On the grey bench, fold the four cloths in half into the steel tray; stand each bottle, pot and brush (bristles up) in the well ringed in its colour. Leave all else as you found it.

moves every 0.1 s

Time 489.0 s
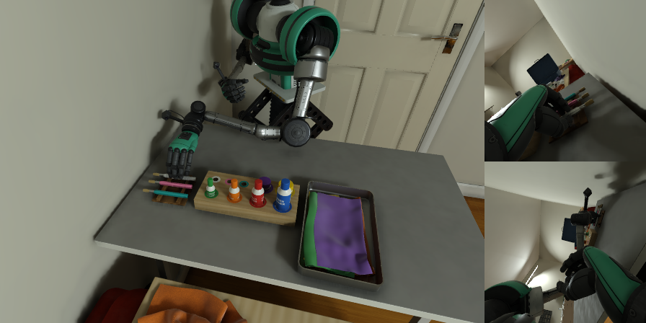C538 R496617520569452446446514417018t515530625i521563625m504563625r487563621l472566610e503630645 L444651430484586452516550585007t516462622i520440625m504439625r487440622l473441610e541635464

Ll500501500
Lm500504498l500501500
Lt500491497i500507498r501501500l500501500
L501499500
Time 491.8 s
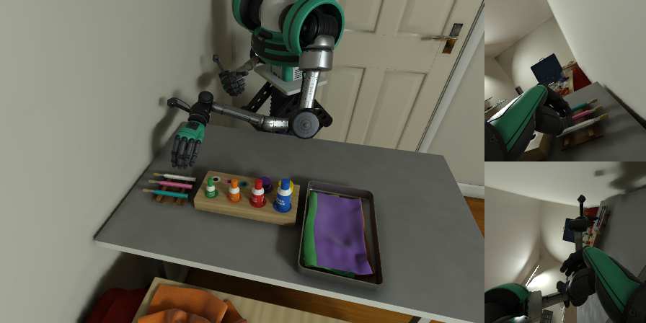C538 R496610520569452446446514417018t515530625i521563625m504563625r487563621l472566610e521627637 L448641430474584452508551586007t515464624i521442625m504442625r488442621l473440610e547629468

L498501499504501498500m500491500r500491500l500493500
L497501499505501497500l500494500
L497502499507501496500
L496502499509501495500e490502507
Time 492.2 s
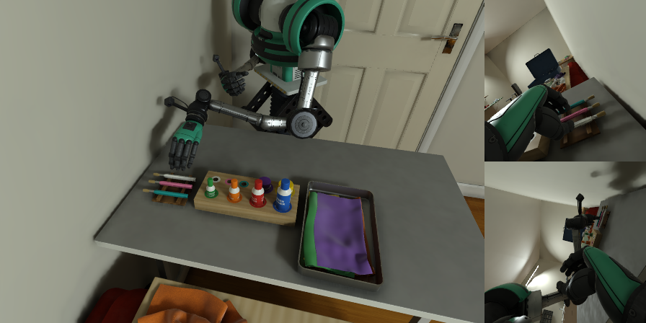C538 R496610520569452446446514417018t515530625i521563625m504563625r487563621l472566610e521627637 L447642430478589460511543590021t515471624i521435626m504435625r488434621l473432610e545629468

L496503499509501495500e489505513
L496504499509501495500e488506516
L497504499508501495500e487505516
L496504499508501495500e486503516
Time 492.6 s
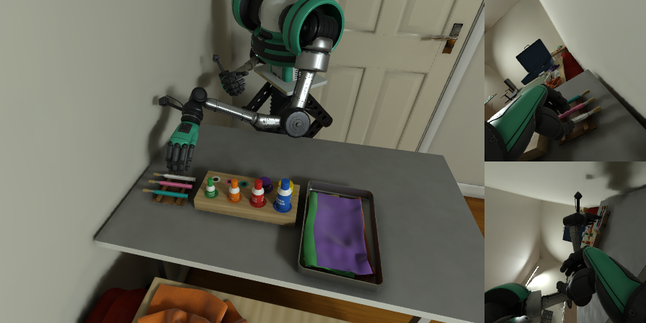C538 R496610520569452446446514417018t515530625i521563625m504563625r487563621l472566610e521627637 L446644430484595472515531594022t515472624i521435626m504434625r488434621l473432610e540631474

L496505498508501496500e488500510
L496507498507501496500e491498504
L498507498504501497500
L498506499503500498500
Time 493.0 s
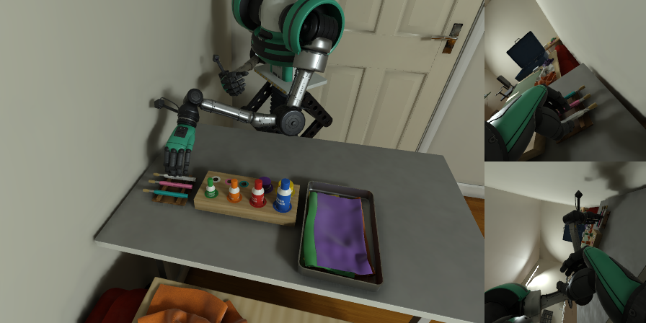C538 R496610520569452446446514417018t515530625i521563625m504563625r487563621l472566610e521627637 L444646429488597479518522596022t515472624i521435626m504434625r488434621l473432610e536631476

hold
hold
hold
L500501500
L500503499
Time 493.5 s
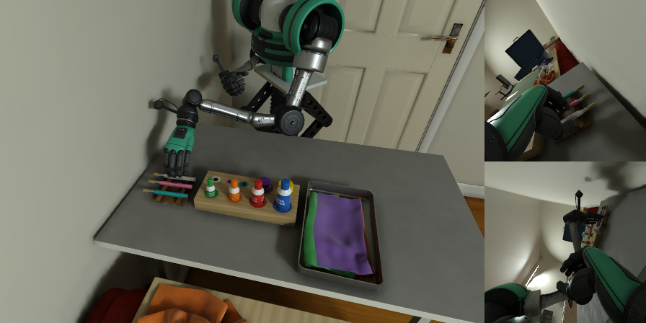C538 R496610520569452446446514417018t515530625i521563625m504563625r487563621l472566610e521627637 L444647429489598481518521596022t515472624i521435626m504434625r488434621l473432610e535631476

L500505499
L500506498
L500506499
L500505499
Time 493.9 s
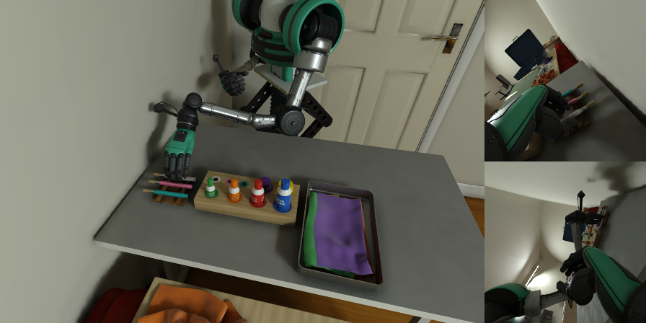C538 R496610520569452446446514417018t515530625i521563625m504563625r487563621l472566610e521627637 L444650429489598481518521596022t515472624i521435626m504434625r488434621l473432610e536631476

L499505499
L499506499
L500505499
L500504499
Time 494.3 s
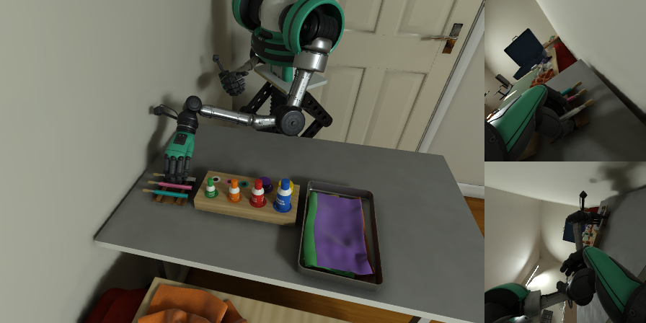C538 R496610520569452446446514417018t515530625i521563625m504563625r487563621l472566610e521627637 L444652428489598481518521596022t515472624i521435626m504434625r488434621l473432610e536631477

L500502499
hold
L500500500i499499500
hold
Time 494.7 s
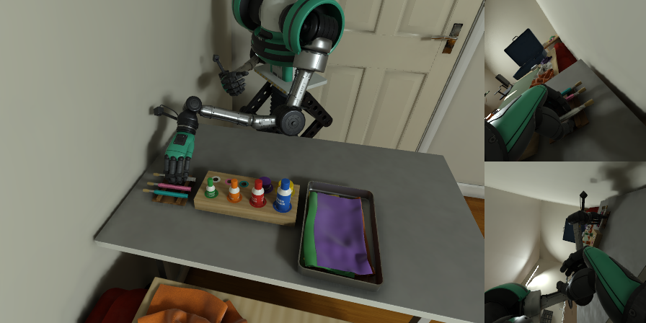C538 R496610520569452446446514417018t515530625i521563625m504563625r487563621l472566610e521627637 L444652428489597481518521596022t515472624i521435625m504434625r488434621l473432610e536631477

hold
Li500499500
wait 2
Lt500496500i500505500m500505500r500505500l500506500
hold
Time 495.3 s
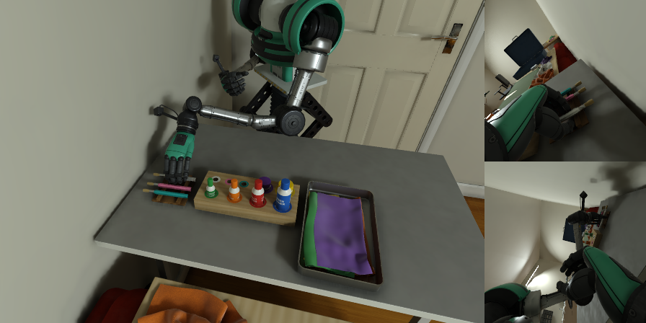C538 R496609520569452446446514417018t515530625i521563625m504563625r487563621l472566610e521627637 L444652428489598481518521596022t515472624i521434625m504435625r488434621l473432610e536631477

Li500505500m500505500r500505500l500506500
Lt500497500i500505500m500505500r500505500l500505500
Lt499497500i500505500m500505500r500505500
Lt499497500
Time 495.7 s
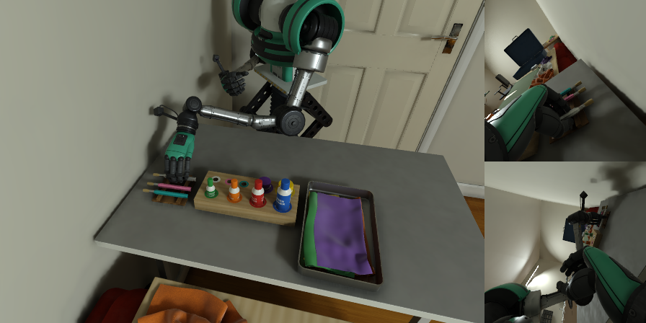C538 R496609520569452446446514417018t515530625i521563625m504563625r487563621l472566610e521627637 L444652428489598481518521596010t515467624i521442626m504442625r488442622l472441610e536631477

Lt500498499i500501499m500500499r500505500l500504499
Lt501493498i500503498m500500499
Lt501488496i500506498m500501499r500501499l500503500
Lt501488496i500507498m500502499r500502499
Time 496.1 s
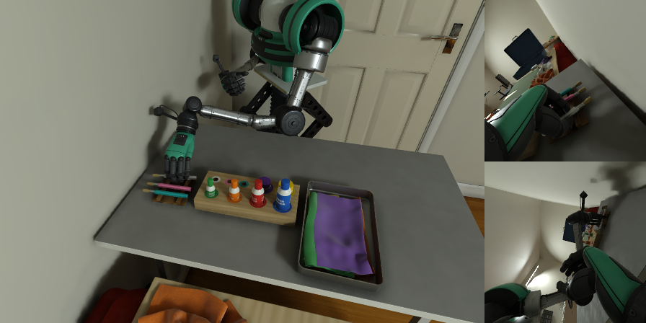C538 R496610520569452446446514417018t515530625i521563625m504563625r487563621l472566610e521627637 L444652428489598481518521596008t516466624i521442625m504443625r487445622l472445609e536631477

Lm500503499
Lt500490497i500508497r500501500l500501500
Lr500502499
hold
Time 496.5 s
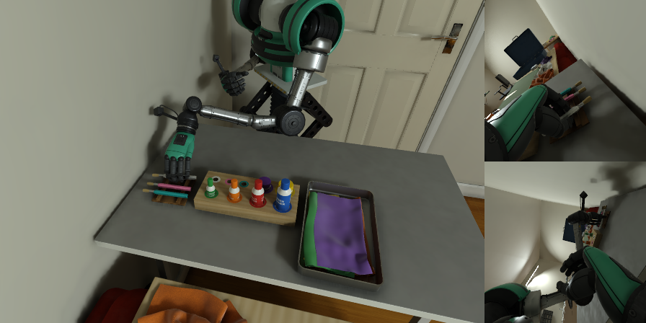C538 R496610520569452446446514417018t515530625i521563625m504563625r487563621l472566610e521627637 L444652428489597481518521596007t516465624i521443625m504443625r487445622l472446609e536631477

hold
hold
L501494501
L501488501
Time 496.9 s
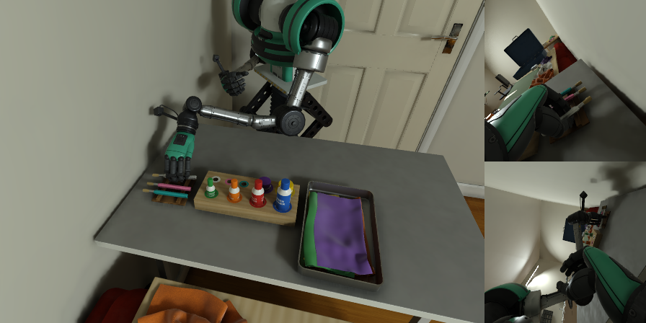C538 R496610520569452446446514417018t515530625i521563625m504563625r487563621l472566610e521627637 L444652428489598481518521596007t516465624i521443625m504444624r487445621l472446609e536631477

L502482501
L504480500500500501500
L508479500499499506500
L511482500497497511500
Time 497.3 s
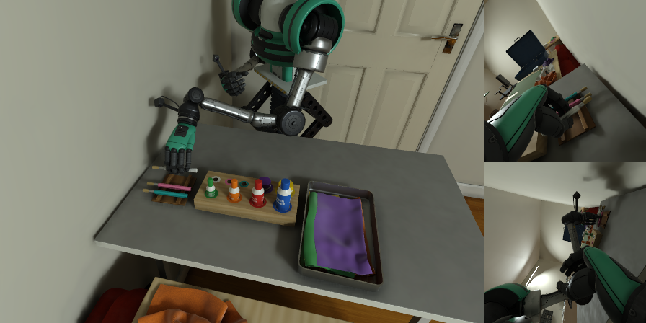C538 R496610520569452446446514417018t515530625i521563625m504563625r487563621l472566610e521627637 L445644428486597480517522596007t516465624i521443625m504444624r487445621l472446609e537631476

L513484500496495514500
L514486499496495514500
L514487499496495514500
L513487499496495515500
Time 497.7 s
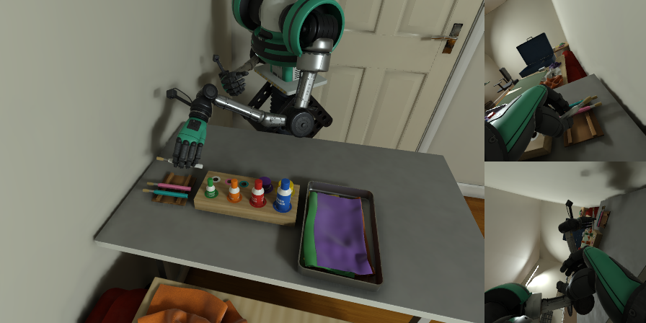C538 R496609520569452446446514417018t515530625i521563625m504563625r487563621l472566610e521627637 L450638428471592475507529596007t516465624i521443625m504444624r487445621l472446609e545634479

L513488499496495515500
L513490499496495514500
L512492499496495514500
L510494499496496515500
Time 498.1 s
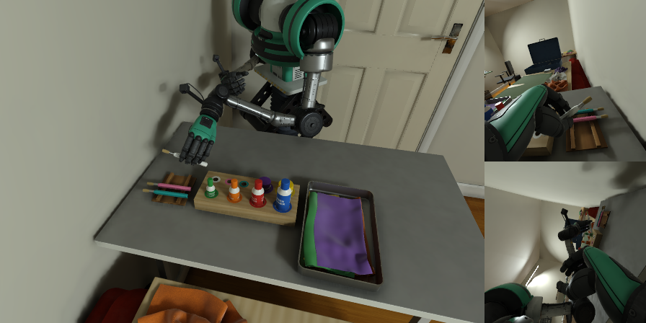C538 R496609520569452446446514417018t515530625i521563625m504563625r487563621l472566610e521627637 L455633427453581466492534594007t516465624i521443625m504444624r487445621l472446609e554635482

L510495498496496515500
L510496498496495515500t499489497i499507498
L510496498496495514500
L510496499496495514500
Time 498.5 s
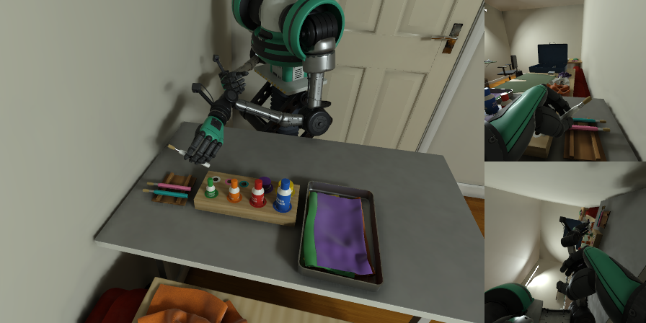C538 R496610520569452446446514417018t515530625i521563625m504563625r487563621l472566610e521627637 L458631426439568459478536591007t516465624i521442625m504444624r487445621l472446609e561636487

L510495499496495515500
L510496499496495515500
L510496498496495515500
L510496498496496514500e513498501
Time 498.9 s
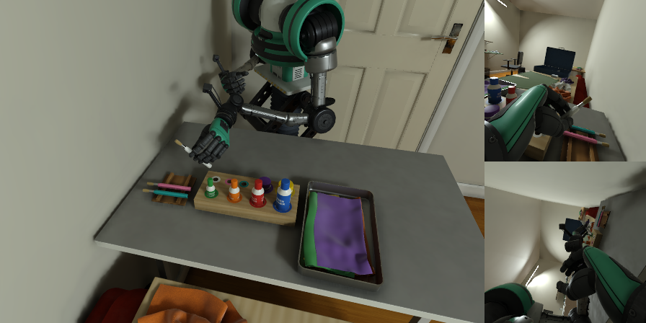C538 R496610520569452446446514417018t515530625i521563625m504563625r487563621l472566610e521627637 L462628425430552451464534587007t516465624i521442625m504444625r487445621l472446609e566636491

L509496498496496514500e512498497
L509496498496495515500e510497495
L509496498496495515500e507498500
L509496498496495515500
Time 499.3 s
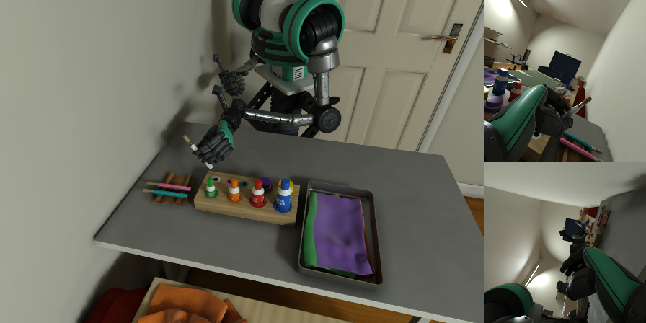C538 R496609520569452446446514417018t515530625i521563625m504563625r487563621l472566610e521627637 L466626424424534444452530582007t516465624i521442625m504444625r487445621l472446609e571635490

L509497498496495515500
L510500498497496515500
L511502498497496514500
L513505497496495514500
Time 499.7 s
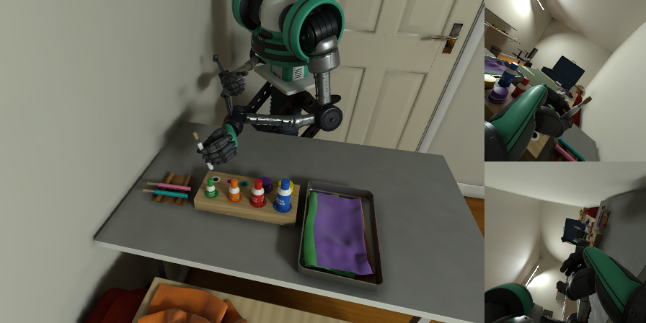C538 R496610520569452446446514417018t515530625i521563625m504563625r487563621l472566609e521627637 L470625423423515438441522578007t516465624i521442625m504444625r487445621l472446609e572635493

L513506497496495515500
L513507497496495515500
L511507497497496513500
L509507497497497510500
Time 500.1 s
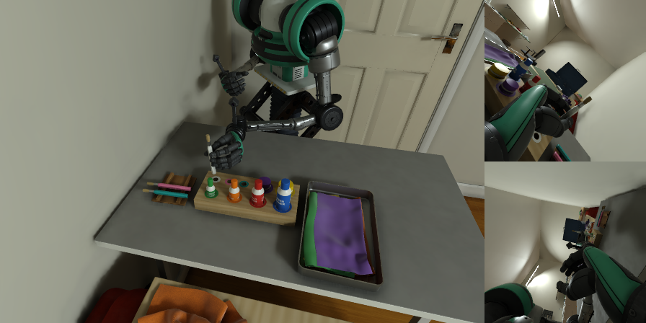C538 R496609520569452446446514417018t515530625i521563625m504563625r487563621l472566610e521627637 L475627421426496432433514573007t516465624i521442625m504444625r487445621l472446609e573635494

L506509498
L503510499500499502500
L501507500
hold
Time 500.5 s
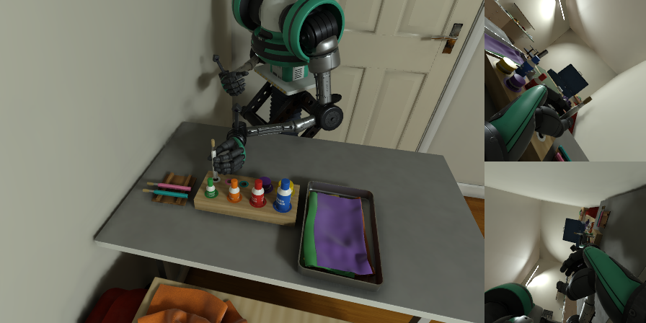C538 R496609520569452446446514417018t515530625i521563625m504563625r487563621l472566610e521627637 L477630420428492431431511571007t516465624i521442625m504444625r487445621l472446609e573635494

Lt498490496r501502499
hold
hold
L501500500
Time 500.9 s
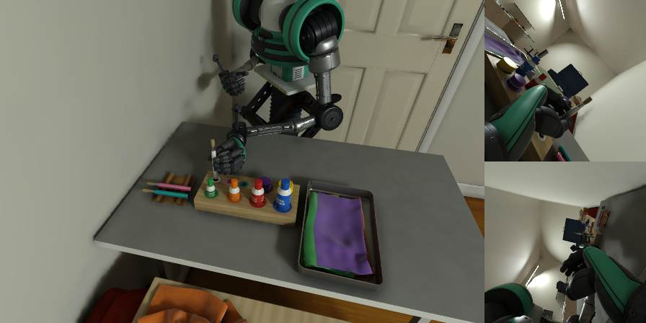C538 R496610520569452446446514417018t515530625i521563625m504563625r487563621l472566610e521627637 L477630420428492431431511571007t515465623i521443625m504444624r488445621l472446609e573635494

L501502500r500501500
L501503499
L500503499
L500503500
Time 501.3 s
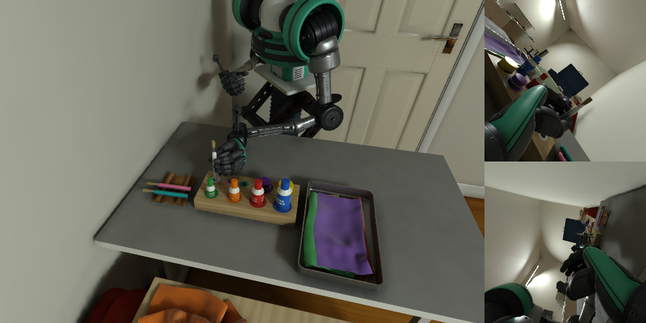C538 R496610520569452446446514417018t515530625i521563625m504563625r487563621l472566610e521627637 L477631420428492431431511571007t515465623i521443625m504444625r488444622l472446609e573635494

L500503500
L500504500
L500504500
L500505500
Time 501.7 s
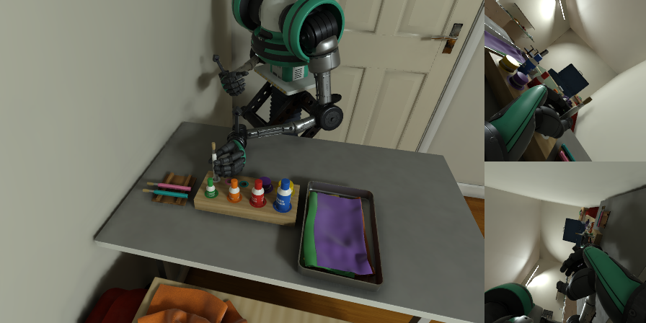C538 R496610520569452446446514417018t515530625i521563625m504563625r487563621l472566610e521627637 L477633420428492431431511571007t515465623i521443625m504444625r488445622l472446609e573635494

L500505500
L500504500t500490497r501503499
L500504500
L500504500t499494498i500505498r500502499
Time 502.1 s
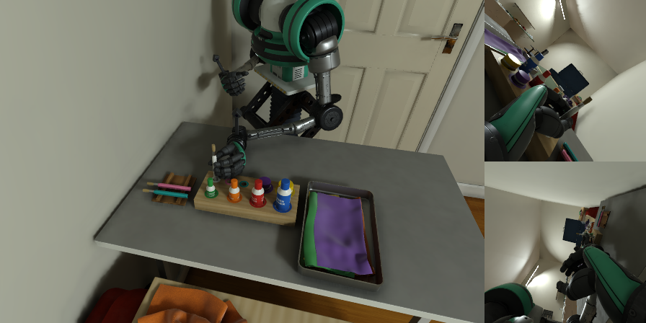C538 R496609520569452446446514417018t515530625i521563625m504563625r487563621l472566610e521627637 L477634420428492431431511571007t515465623i521443625m504444625r488445622l473446609e573635494

L500499500t499492498i500506498
Ll498500500
Lt500490497
Li499506498l500501500
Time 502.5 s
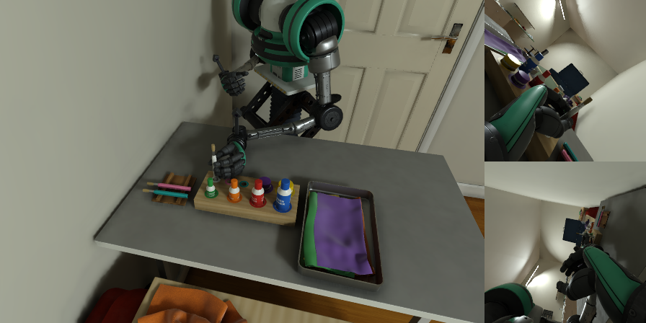C538 R496610520569452446446514417018t515530625i521563625m504563625r487563621l472566610e521627637 L477634420428492431431511571007t515466624i521443625m504444624r488445621l472446609e573635494

hold
hold
L500500500t500494499i500504499r500501500
Lt500499500i500501500m500501500r500501500l500499500
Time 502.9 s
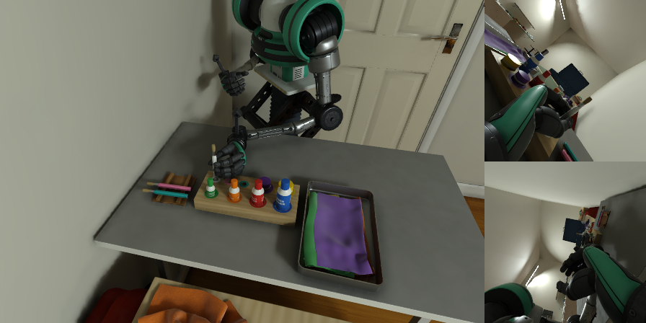C538 R496609520569452446446514417018t515530625i521563625m504563625r487563621l472566610e521627637 L477634420428492431431511571007t515466624i520443625m504444624r487445621l473447609e573635494

Lt500501500i500499500m500499500r500499500
Lt500501500i500499500m500498500r500498500l500498500
Lt500502500i500498500m500497500r500497500l500498500
Lt500502500i500497500m500497500r500497500l500498500
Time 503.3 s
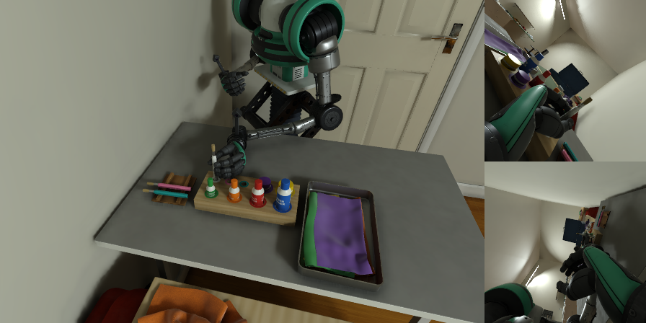C538 R496609520569452446446514417018t515530625i521563625m504563625r487563621l472566610e521627637 L477634420428492431431511571011t515468624i520441626m504442625r487444622l473445609e573635494

Lt500503500m500497500r500497500l500497500
Lt500500499l499497500
Li500499500
Lt500499500
hold
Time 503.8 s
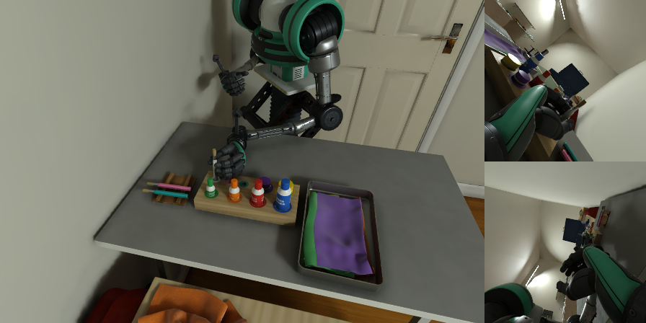C538 R496609520569452446446514417018t515530625i521563625m504563625r487563621l472566610e521627637 L477634420428492431431511571015t515469623i521438626m504439625r487440622l473441609e573635494

hold
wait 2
L504499504
L508497508
L512495512
